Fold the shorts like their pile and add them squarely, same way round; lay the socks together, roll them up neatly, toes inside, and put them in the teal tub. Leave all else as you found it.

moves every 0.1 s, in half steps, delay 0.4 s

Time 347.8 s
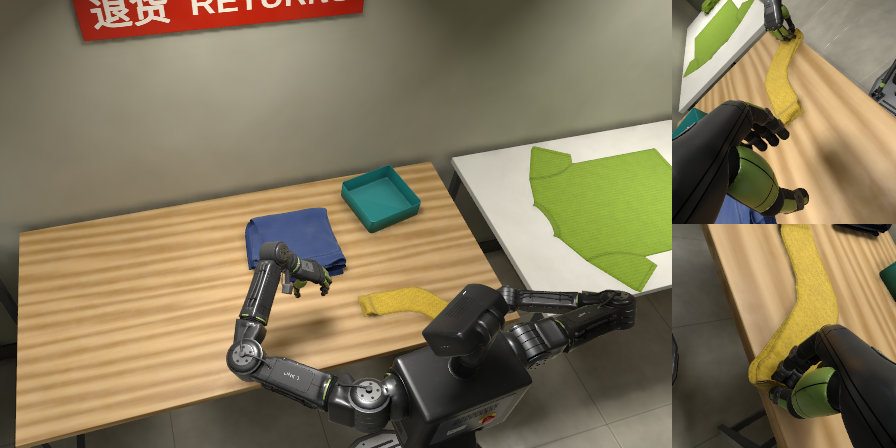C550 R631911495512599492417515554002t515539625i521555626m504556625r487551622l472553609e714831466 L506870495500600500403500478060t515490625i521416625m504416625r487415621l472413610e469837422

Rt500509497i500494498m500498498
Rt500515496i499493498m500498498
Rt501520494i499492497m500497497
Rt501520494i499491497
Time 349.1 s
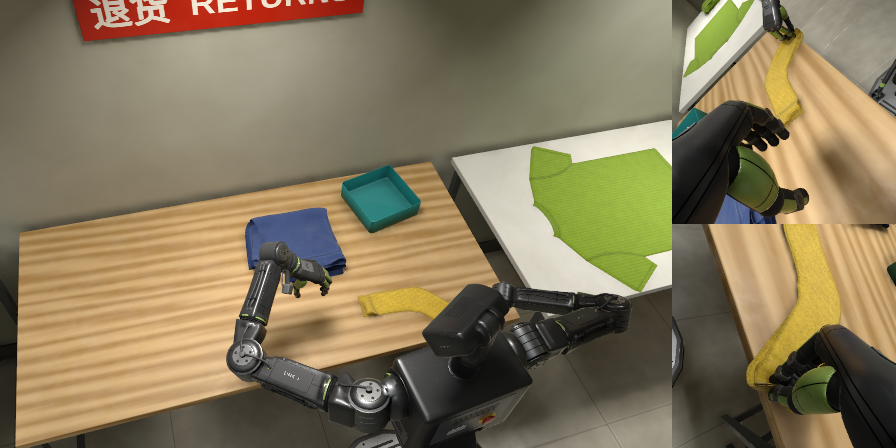C550 R631910496519597488418522553000t516538626i522553626m504552625r487547622l472549609e713837466 L506870495500600500403500478060t515490625i521416625m504416625r487415621l472413610e469837422

R491492504488500480500
R491494504488500482500
R491494504488500482500
R491494504490500482500
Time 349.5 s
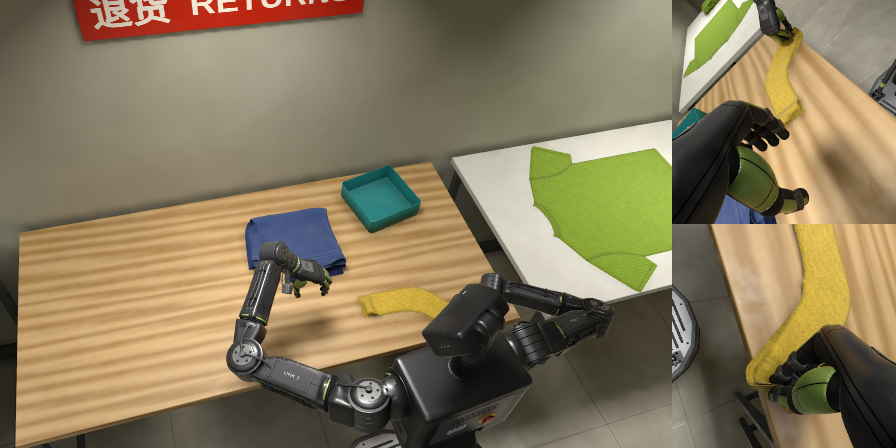C550 R630908497532593480423538551000t515538626i522553626m504552625r487547622l472549609e707850471 L506870495500600500403500478060t515490625i521416625m504416625r487415621l472413610e469837422

R491496504490500482500
R489498504488500480500
R487496505488500480500e453506537
R487496507488500480500e457492540
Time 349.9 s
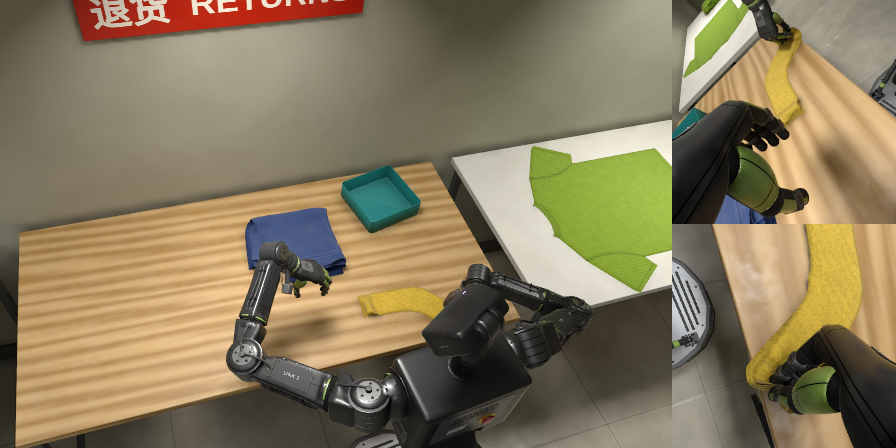C550 R628906497543586472428551547000t515538626i522553626m504551625r487547622l472549609e697859477 L506871495500600500403500478060t515490625i521416625m504416625r487415621l472413610e469837422

R489498506488500482500e461488537
R489500506490500482500e463490535
R489498506490500484500e462488533
R487500505491500486500e463492526
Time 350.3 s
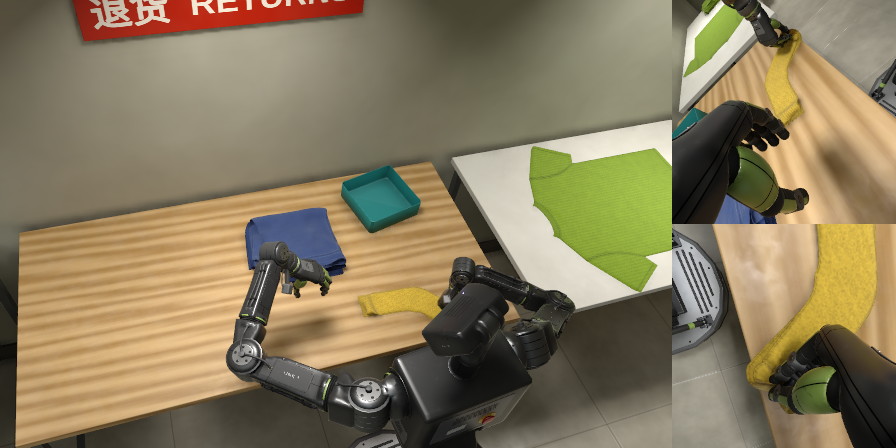C550 R626905499556574464438567541000t515538626i522553626m504551625r487547622l472549609e687864485 L506870495500600500403500478060t515490625i521416625m504416625r487415621l472413610e469837422

R487500507491500486500e462496523
R487502507491500486500e461498521
R487504507491500488500e463496520
R487508507491500488500e465496518
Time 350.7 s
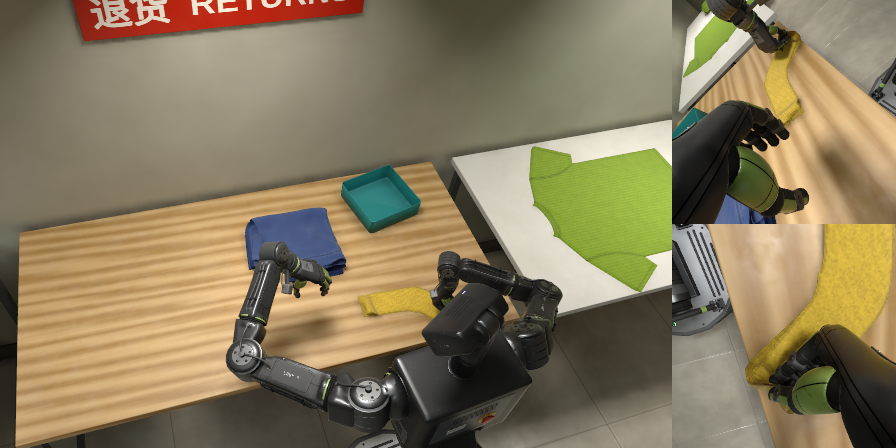C550 R624905500565563458448578534000t515538626i522553626m504551625r487547622l472549609e679861492 L505871495500600500403500478060t515490625i521416625m504416625r487415621l472413610e468837422

R487510507494500489500e467496515
R487510507494500489500e466496513
R489510506494500491500e468496513
R493506504497500495500
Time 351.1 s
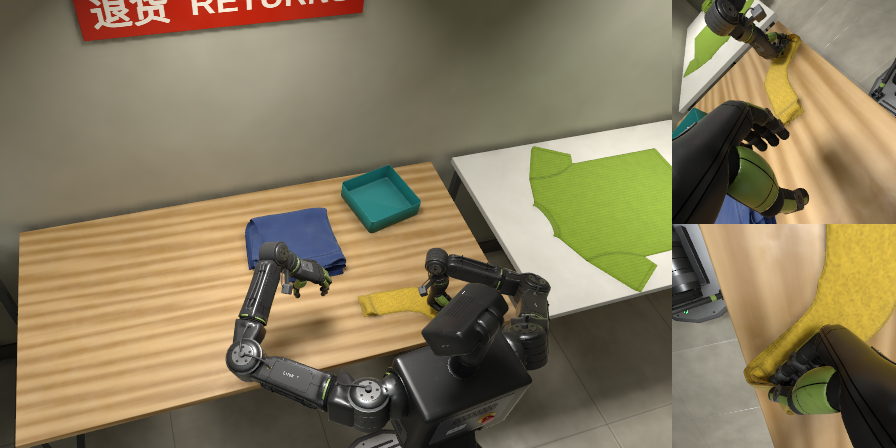C550 R621906502572552454456585528000t515538626i522553626m504551625r487547622l472549609e671860497 L505871495500600500403500478060t515490625i521416625m504416625r487415621l472413610e468837422

hold
hold
L502498498
R502498500
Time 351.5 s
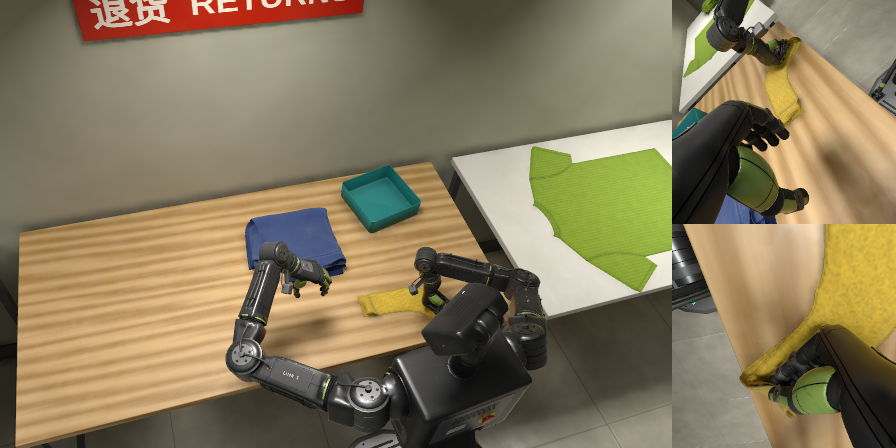C550 R619908504575545451463590524000t515538626i522553626m504551625r487547622l472549609e664859500 L505871495500600500403500478060t515490625i521416625m504416625r487415621l472413610e468837422

hold
R502498500
R502500502
hold
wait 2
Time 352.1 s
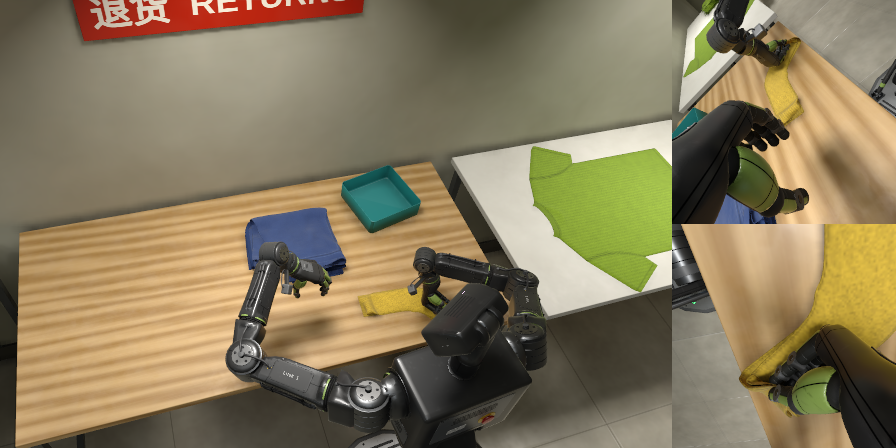C550 R618908504575544451463590524000t515538626i522553626m504551625r487547622l472549609e663859500 L505871495500600500403500478060t515490625i521416625m504416625r487415621l472413610e468837422

hold
R502496498506500509500e515486501
R500494500512500518500e533474501
R500494500515500521500t501513495i499493497m501499499r500502500l500502500e539470500
R500496498513500524500t500505498i499499499m500502500r500506500l500505500e538472498
R502494498513500522500t500499498i499504499m500505500r500510501l500507500
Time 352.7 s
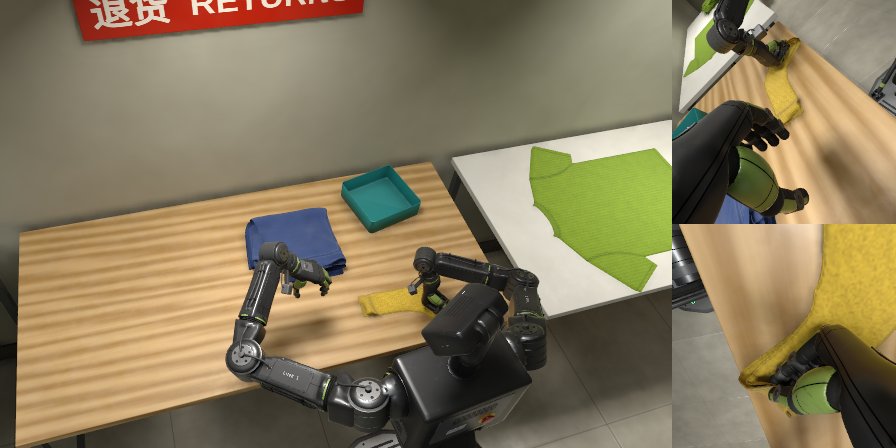C550 R618908504575544451463590524000t515538626i522553626m504551625r487547622l472549609e663859500 L505871495500600500403500478060t515490625i521416625m504416625r487415621l472413610e468837422

R502494500513500522500t500498499i499505500m500505500r500507500l500509500
R500496500515500521500t500497499i499504499m500505500r500505500l500506500
R500496500515500521500t500496500i500504499m500504500r500504500l500505500
R500496498513500522500i500502499l500503500
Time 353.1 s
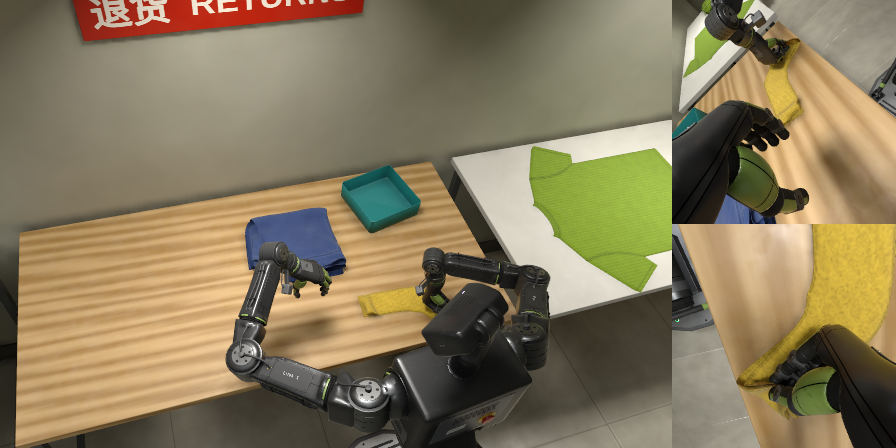C550 R618908504568559456450580532000t515539625i522553626m504552625r487549622l472551609e671853500 L505871495500600500403500478060t515490625i521416625m504416625r487415621l472413610e468837422

R498496500513500524500t500496500i500503500m500503500r500504500l500504500
R498498500515500523500
R500498500515500521500t500496500i500503500m500504500r500504500l500504500
R498496500513500522500
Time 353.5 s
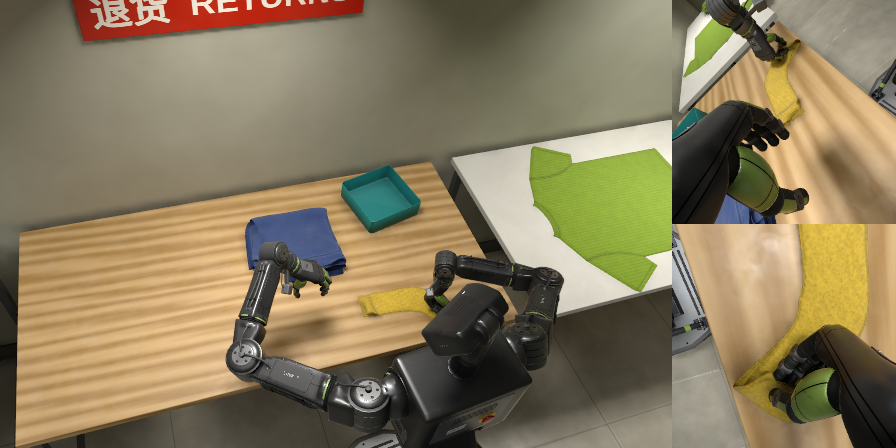C550 R617908505557574464438567540007t515536624i521558625m504558625r487558622l472560609e679851497 L505871495500600500403500478060t515490625i521416625m504416625r487415621l472413610e468837422

R498496500513500522500t500496500i500504500m500504500r500504500l500504500
R498498500512500520500
R498498498512500520500t500496500i500504500m500503500r500504500l500504500
R498498498512500518500
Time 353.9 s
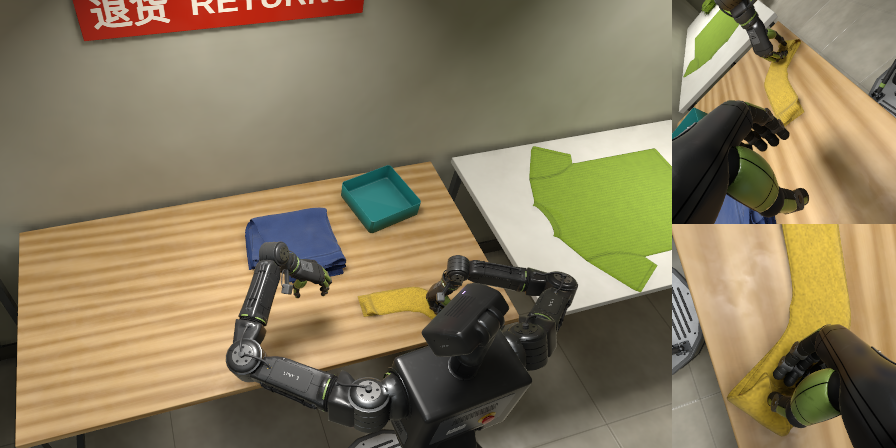C550 R616908506543586473428551547015t515532624i521561625m504562625r487562622l472564609e688850492 L505871495500600500403500478060t515490625i521416625m504416625r487415621l472413610e468837422

R498498500512500516500t500496500i500504500m500504500r500504500l500504500
R498500500510500516500
R498500500510500516500t500496500i500504500m500504500r500504500l500504500
R498498500510500516500
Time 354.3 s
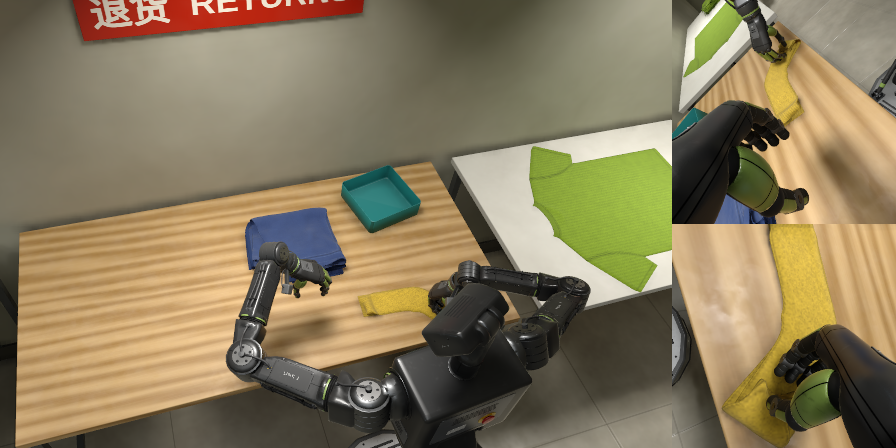C550 R615908506529594481421535551023t515528624i521566625m504566625r487566622l472568609e695848487 L505871495500600500403500478060t515490625i521416625m504416625r487415621l472413610e468837422

R498498500510500516500t500497500i500503500m500503500r500503500l500503500
R498500500512500518500
R500502498512500520500t500497500i500503500m500503500r500502500l500502500
R500502498513500522500
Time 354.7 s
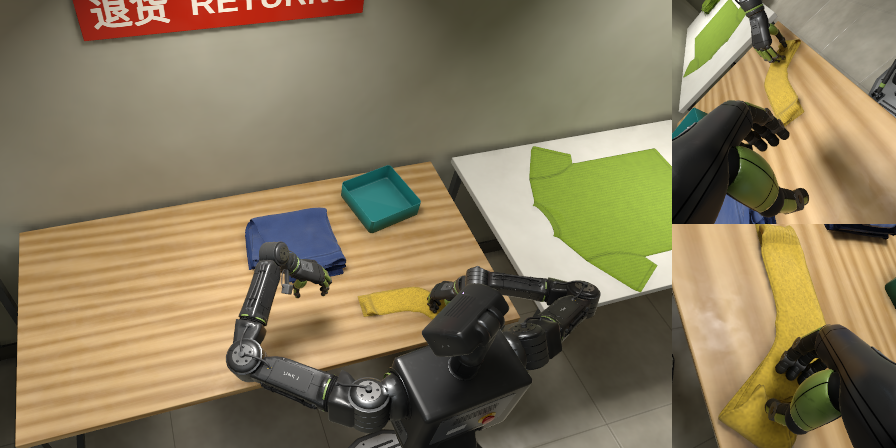C550 R614909507517598489418520553031t515524624i521570625m504570625r487571622l472573609e700846482 L505871495500600500403500478060t515490625i521416625m504416625r487415621l472413610e468837422

R502502498514500519500
R502500498509500512500
hold
hold
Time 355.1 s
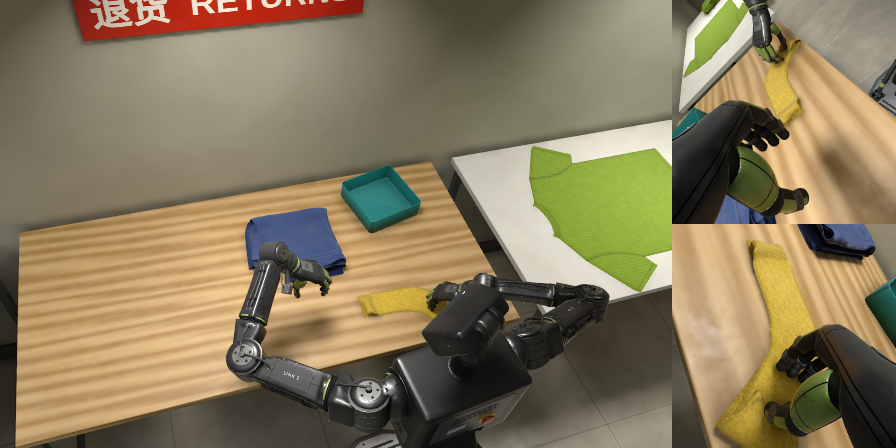C550 R613909508504600498416504554037t514521624i521573625m504573625r487574622l472575609e704844478 L505871495500600500403500478060t515490625i521416625m504416625r487415621l472413610e468837422

R500500498
R500498498t501501500r500497500l500497500
R503486497500504502500t501506500i500498500m500499500r500495500l500495500
R507476496502508502500t500501500m500498500r500499500l500499500
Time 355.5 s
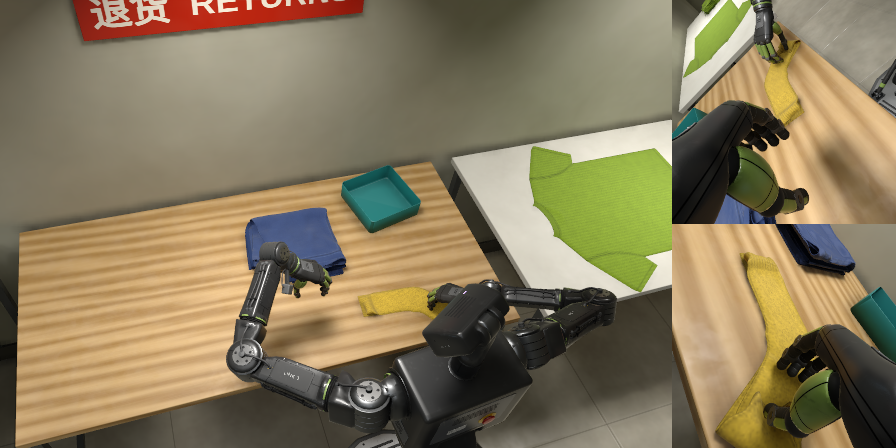C550 R613909508494600504416493554040t514519624i521575625m504575625r487574622l472576609e707842474 L506871495500600500403500478060t515490625i521416625m504416625r487415621l472413610e469837422

R511480494502508502500t500504500r500497500l500498500
R514486491501506504500t500499500i500501500m501500500r500501500l500501500
R520492488501504504500t500504500i500499500m500499500r500497500l500497500
R525494482502504502500t500499500i500501500m500501500r500500499l501500500
R526496480502504502500t500504500i500498500m500499500r500501500l501501500
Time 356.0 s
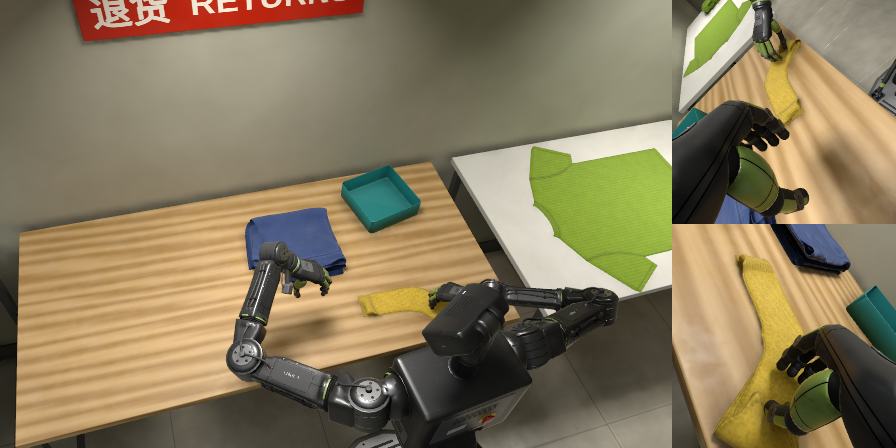C550 R613907508493600505418492556036t515523624i521573625m504574625r487571622l472573609e708840473 L506871495500600500403500478060t515490625i521416625m504416625r487415621l472413610e469837422

R524496480503504503500t500498500m500498500r500502500l500502500
R524498480503506503500t500503500i500499500m500499500
R524502478503506503500t500498500i500499500m500498500
R522504481503504503500
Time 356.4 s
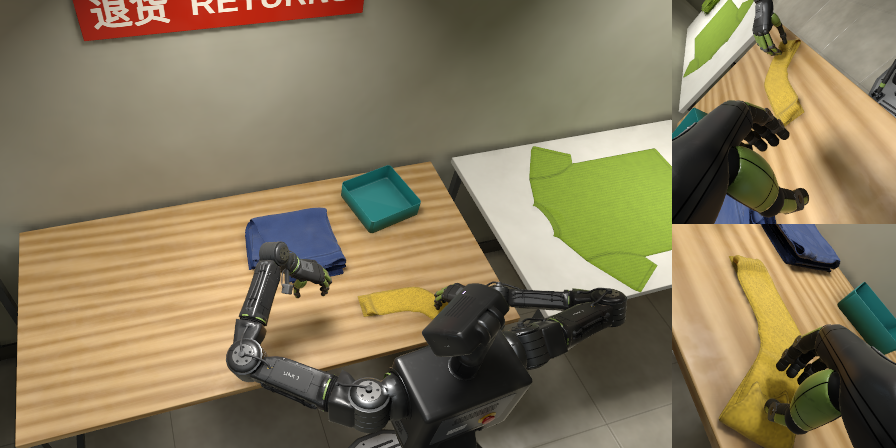C550 R617905506491599506420490559034t515524624i521573625m504573625r487570622l472572609e711835470 L506871495500600500403500478060t515490625i521416625m504416625r487415621l472413610e468837422

R519508482t500499500i500501500m500501500r500499500l500499500
R512510487500502502500i500499500m500499500
R507516492i500501500m499500500
R503522497t500505499i500498500m500498500
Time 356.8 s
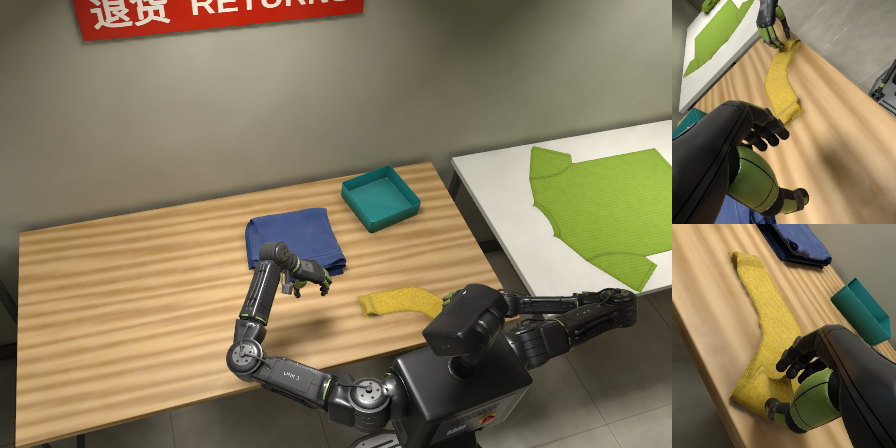C550 R623905502489599509423486563031t515525624i521572625m504571625r487571622l472573609e714828465 L506871495500600500403500478060t515490625i521416625m504416625r487415621l472413610e469837422

R502524498t500499500i500501500m500501500r500499500l500498500
R501516496t500503500i500498500m500499500r500496500l500495500
R501504496t500498500i500499500r501500500l501500500
Rt500499500r500501500l500502500
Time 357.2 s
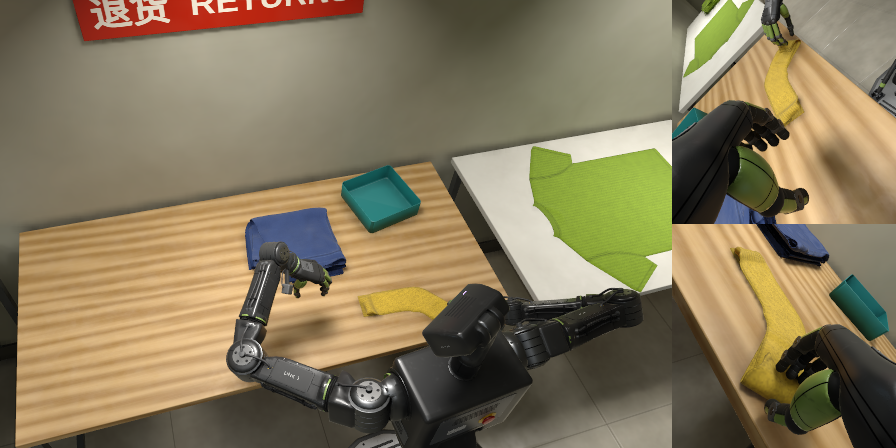C550 R626908499488599510424484564032t515524624i521571625m504571625r487570622l472573609e715826464 L506871495500600500403500478060t515490625i521416625m504416625r487415621l472413610e469837422

hold
Rm501500500
hold
Rt500499500r500497500l500497500
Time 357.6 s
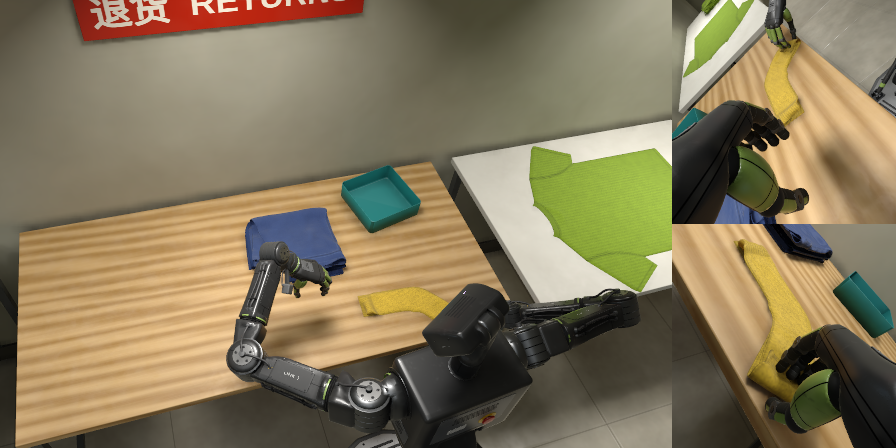C550 R626912499488599510424484564030t515525624i521570625m504570625r488569622l473570609e714828465 L506871495500600500403500478060t515490625i521416625m504416625r487415621l472413610e469837422

R500500498502500502500t500504500i500499500m500499500r500495500l500495500
R498500500504500501500t500503500i500496500m500496500r500497500l500497500
R498498500502500502500t500502500i500499500m500499500r500498500l500498500
R496498501502500502500t501506499i500497500m500498500r500498500l500498500
R496500501502500502500t501509498i500495499m500498499r500497500l500497500
R498498500t500502500i500496500m500496500r500498500
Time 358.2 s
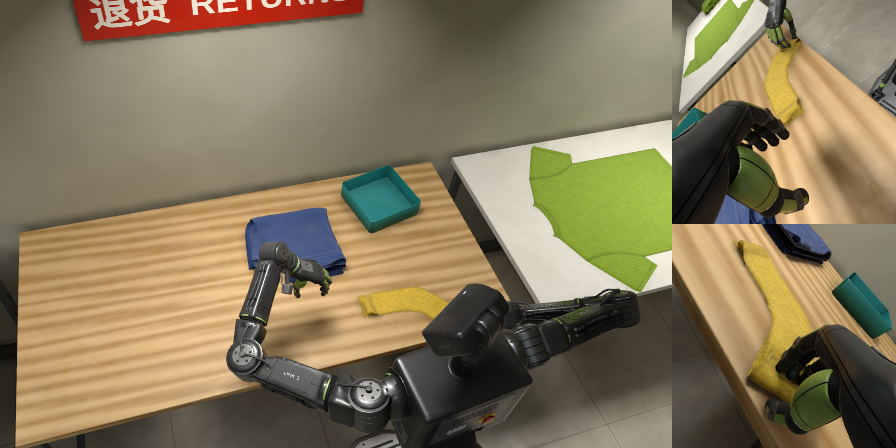C550 R626912499487599511425484563030t515525624i521570625m504570625r487567622l472570609e714828465 L506871495500600500403500478060t515490625i521416625m504416625r487415621l472413610e469837422

R498498500t499497501i500499500m500499500r500498500l501498500
R496498501t499499500l501498500
R497496503495500495500t500506499i500497499m500499500r500498500l500498500
R497494505489500488500t501510498i500496499
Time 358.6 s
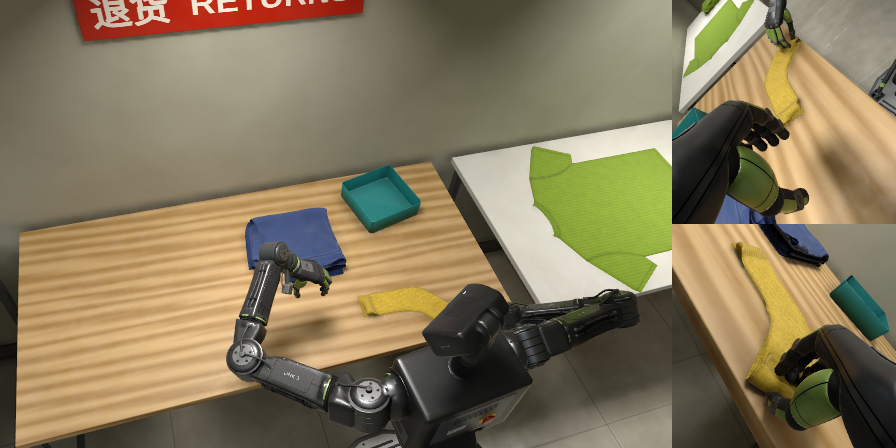C550 R625912500486598513425481563018t516533623i521565625m504566624r487564622l472566609e714829465 L506871495500600500403500478060t515490625i521416625m504416625r487415621l472413610e469837422

R495494505486502481500m500499500
R493494504483502477500t500505499i500497500m500498500r500499500l500498500
R492496502481500478500t500503499i500497500r500498500
R492496502481498480500t500503499m500498500l500498500
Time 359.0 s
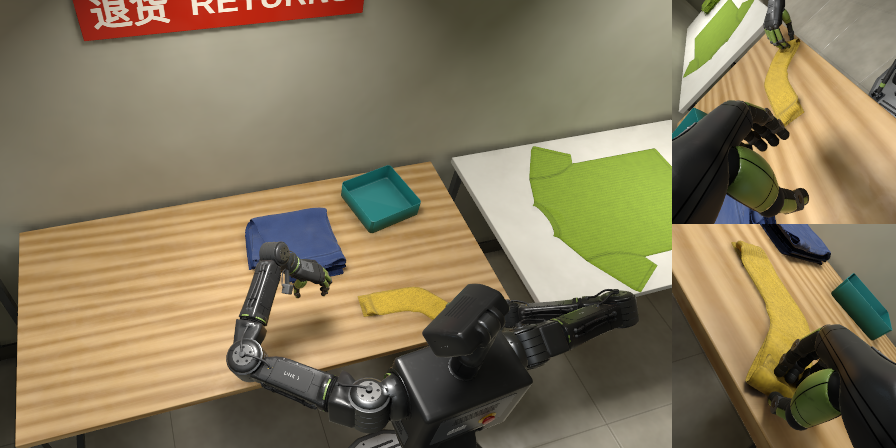C550 R625911501489599510424485564015t515534623i521563624m504564624r487562622l472564609e714830465 L506871495500600500403500478060t515490625i521416625m504416625r487415621l472413610e469837422

R494496501483500479500t500503499i500497499m500498500r500498500l500498500
R494496501484500481500
R493496504484500481500
R493498504484500481500t500503500i500498500r500499500e469520537
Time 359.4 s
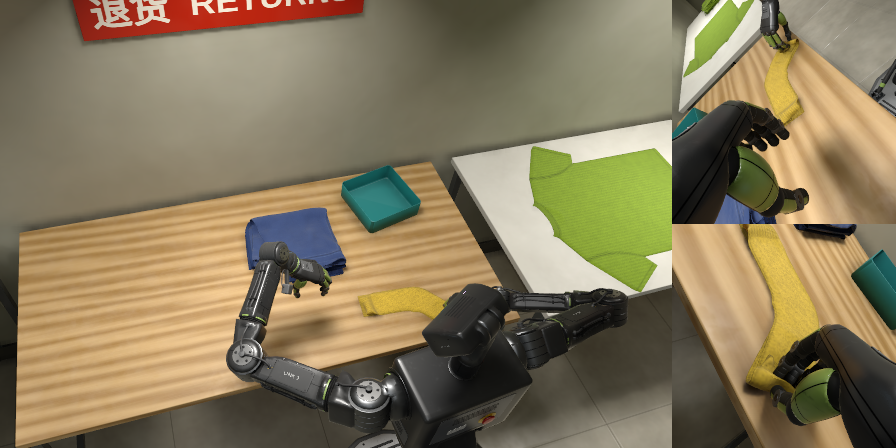C550 R624911501505600497424506564007t516540622i521560624m504562624r487560622l472562609e711835470 L505871495500600500403500478060t515490625i521416625m504416625r487415621l472413610e469837422

R495498503486500481500t500503499l500499500e467520536
R495498503486500483500t500504499i500497500m500499500r500499500
R496500501492500490500r500498500l500498500
Rm500499500
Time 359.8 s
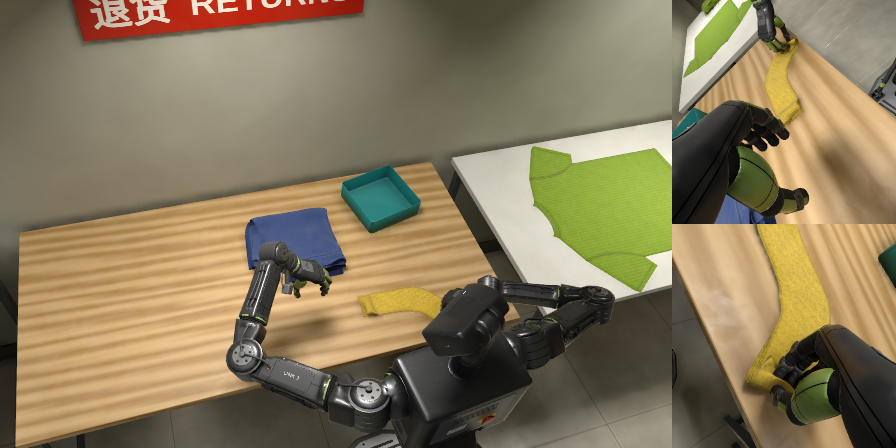C550 R623910502519597484426525562005t516540622i521559624m504561624r487559622l472560609e706842476 L506871495500600500403500478060t515490625i521416625m504416625r487415621l472413610e469837422

R502498498t500504499i500497499m500499500
hold
Rm500499500r500499500
Rt501505499i499497499l500499500
